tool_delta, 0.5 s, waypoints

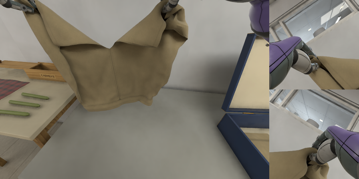R 89 -4 400, -10 64 76, -8 -77 64, 3, tips 16 41 123, 21 59 124, 4 59 125, -13 56 122. L -311 -3 410, 24 64 73, -20 77 -61, 0, tips 15 -43 123, 21 -57 125, 4 -56 124, -12 -52 122. Base. Head 3 36. Camera 538, 0 59 81, 100 0 0

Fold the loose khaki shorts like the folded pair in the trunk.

R498500499499500500497t500508497i499496499m500498499r500500500 L502499500500500500501t502493498i499508497m500501499r500499500 E500501
